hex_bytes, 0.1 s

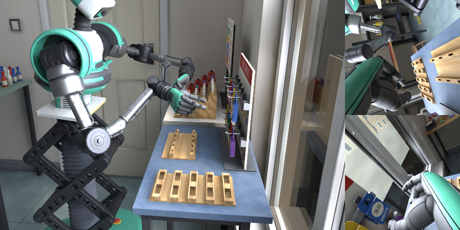R 110 345 1098, 96 25 -9, -10 0 -100, 44, tips 16 6 124, 15 87 126, 6 43 74, -10 40 66, -22 39 60. L 58 403 1292, 40 57 -72, 88 -2 48, 4, tips 15 -33 124, 16 -61 126, 7 -43 74, -10 -41 66, -21 -39 60. Base. Camera 583, 0 33 94, 100 0 0

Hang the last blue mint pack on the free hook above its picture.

done
